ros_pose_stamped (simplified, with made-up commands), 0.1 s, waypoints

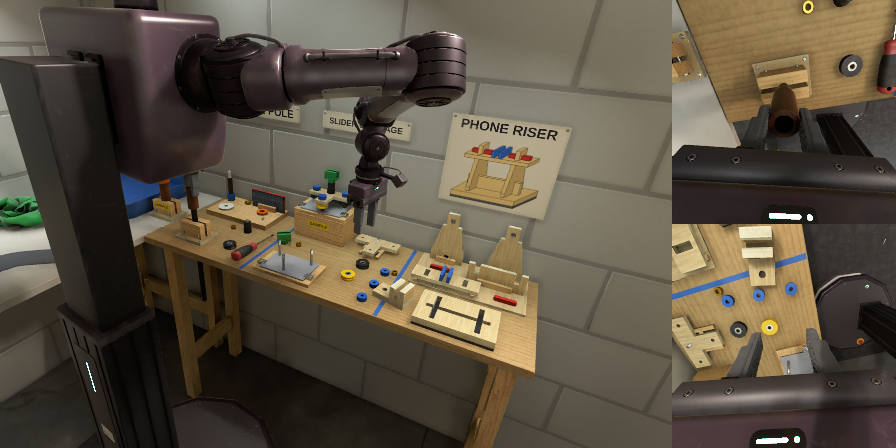R 401 -299 211, 0 0 -100, -100 5 0, 50. L 336 299 169, -1 -1 -100, -13 -99 1, 32. Base. Camera -395 -715 649, 76 48 -44, 55 -83 5
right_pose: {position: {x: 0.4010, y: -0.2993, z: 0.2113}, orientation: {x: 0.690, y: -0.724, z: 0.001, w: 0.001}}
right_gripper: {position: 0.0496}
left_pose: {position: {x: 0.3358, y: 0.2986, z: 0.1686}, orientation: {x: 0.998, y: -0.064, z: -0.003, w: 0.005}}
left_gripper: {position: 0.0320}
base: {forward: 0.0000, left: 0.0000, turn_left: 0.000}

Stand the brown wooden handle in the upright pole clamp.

right_pose: {position: {x: 0.4008, y: -0.2993, z: 0.2114}, orientation: {x: 0.692, y: -0.721, z: 0.001, w: 0.001}}
left_pose: {position: {x: 0.3357, y: 0.2988, z: 0.1307}, orientation: {x: 0.998, y: -0.064, z: 0.004, w: 0.001}}
left_gripper: {position: 0.0000}
base: {forward: -0.0004, left: -0.0005, turn_left: 0.000}
